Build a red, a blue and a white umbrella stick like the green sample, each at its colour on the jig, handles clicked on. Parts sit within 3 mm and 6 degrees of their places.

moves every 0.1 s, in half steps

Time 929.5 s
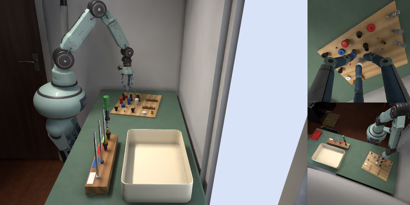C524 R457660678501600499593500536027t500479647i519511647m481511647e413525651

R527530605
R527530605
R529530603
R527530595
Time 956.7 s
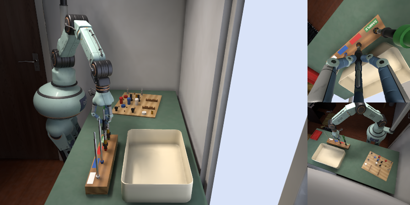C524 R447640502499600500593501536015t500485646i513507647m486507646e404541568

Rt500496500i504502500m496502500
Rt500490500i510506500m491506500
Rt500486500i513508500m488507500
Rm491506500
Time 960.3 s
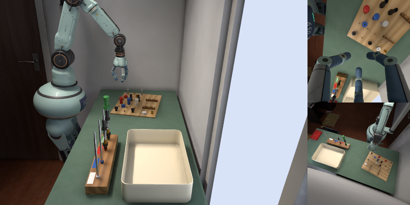C524 R450631629500600499599499486045t500469646i526515647m474515646e387509627

R500552597502510499500
R502554596502510499500
R502554596502508499500
R501554594504508499500
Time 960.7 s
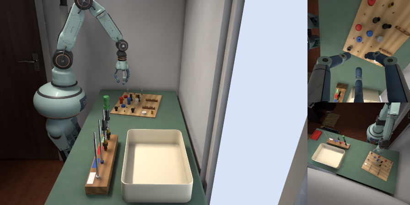C524 R450643650500600498598499479045t500469646i526515647m474515646e397513635

R501556592504508500500
R499558593
R500560595502504499500
R500560595
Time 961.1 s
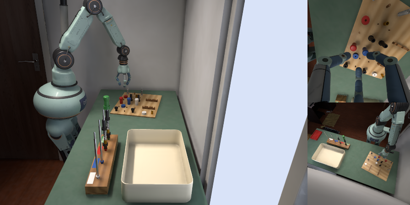C524 R449657673500600499597500474045t500469646i526515647m474515646e407521647

R501560592502502499500
R500558586
R500554580502502499500
R500544569
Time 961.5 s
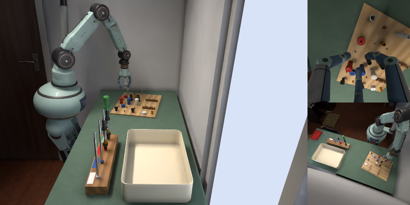C524 R449669691500600499596499473045t500469646i526515647m474515646e414531661

R501532549
R501520530
R500508511
hold
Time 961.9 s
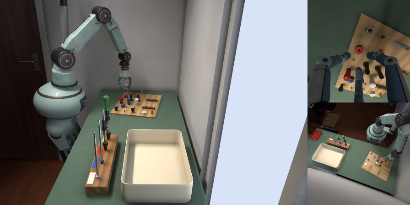C524 R449672697500600499596499473045t500469646i526515647m474515646e416535667

hold
R502514499503504501500
R502528499503508501500
R502538499500506500500
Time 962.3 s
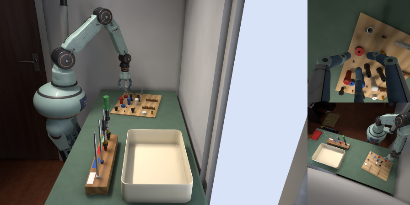C524 R449676697500600500595500469045t500469646i526515647m474515646e417537667

R500544500500504500500
R500546500
R500544500
R501540502
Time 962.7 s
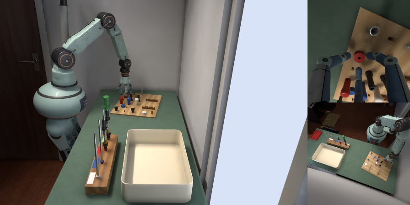C524 R449686697500600500595500468045t500469646i526515647m474515646e422544671

R500532500
R500518500
R500504500
hold
hold
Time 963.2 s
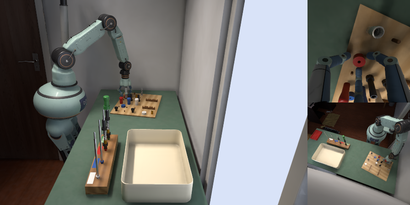C524 R449690697500600500595500468045t500469646i526515647m474515646e424548672

Rt500504500i496497500m503498500
hold
Ri496497500m503498500
Rt500504501i496498500m503498501
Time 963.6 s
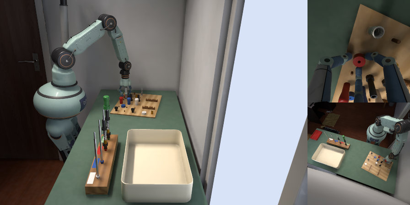C524 R449690697500600500595500468037t500473646i522513647m477513646e424547672

Ri496498500m503498501
Rt500504500i496498500m504498500
Rt500505500i496498500m505497500
Rt500506500i496497500m505497500
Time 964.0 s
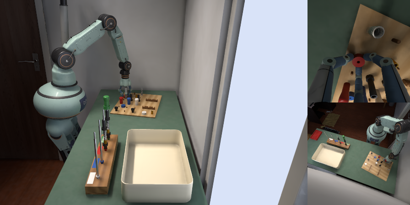C524 R449690697500600500595500468030t500477647i519511647m480512647e424547672

Rt500501499i498499499m502499499
Rt500504498i494497497m506497497
Rt500507496i490494494m510494494
Rt500509496i488493494m512493494
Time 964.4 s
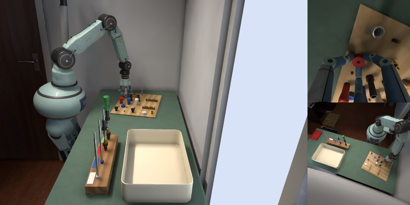C524 R449690697500600500595500468027t500478646i518510646m481511646e424547672

Ri489494495m511494495
hold
hold
R500484500
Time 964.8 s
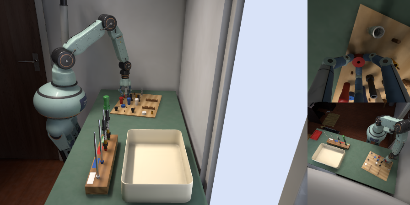C524 R449689697500600500595500468027t500479646i518510646m481511646e424547672

R500462500
R501438497
R503420490500498500500
R506410472500496500500
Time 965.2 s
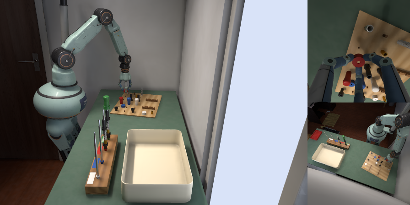C524 R450674695500600501595500470027t500479646i518510646m481511646e418538667

R511408452500494500500
R515418436498492501500
R519424423498492501500
R520430416498490501500
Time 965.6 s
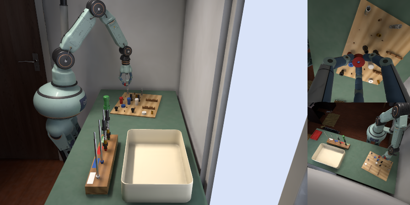C524 R453656680501600501597500475027t500479646i518510646m481511646e411525653

R521434414498490501500
R521438414498490501500
R520442410498490501500
R522448405498488501500
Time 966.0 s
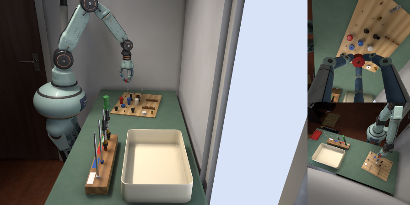C524 R458643661500600501599500483027t500479646i518510646m481511646e403517640

R523452402498488501500
R522458400498490501500
R522464399498490501500
R522466399498488501500
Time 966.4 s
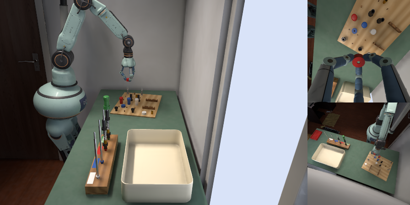C524 R462634639500600502600500492026t500479646i518510646m481511646e398514631

R522466399498488501500
R523468396497488499500
R522468394496488500500
R520468395496488501500
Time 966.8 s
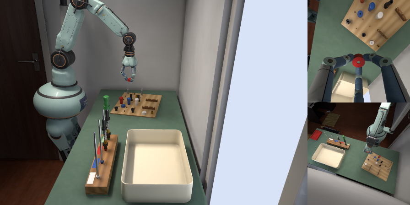C524 R466627619500600501600500500026t500479646i518510646m481511646e396513624

R519470393498488501500
R515472393498488501500
R511474394498488501500
R509474393498488501500
